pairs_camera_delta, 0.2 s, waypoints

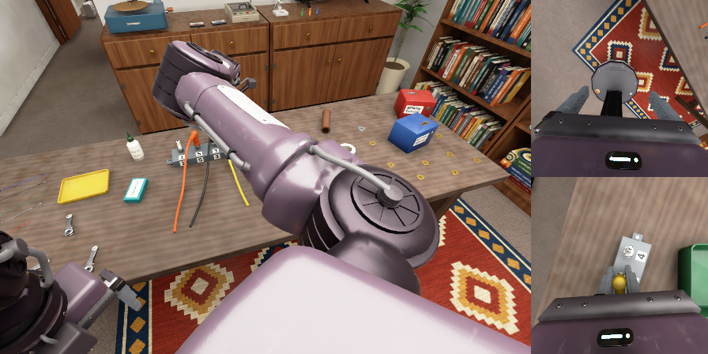R -60 -159 877, 33 43 84, 63 56 -54, 19. L -215 213 322, 0 68 73, 47 -64 60, 110. Camera 591, 0 -69 -73

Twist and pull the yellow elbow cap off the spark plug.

R: position x=-3 y=-11 z=-10 rotation rx=+0.4 ry=+0.0 rz=+0.2 grip=-19 | L: position x=+0 y=+1 z=-1
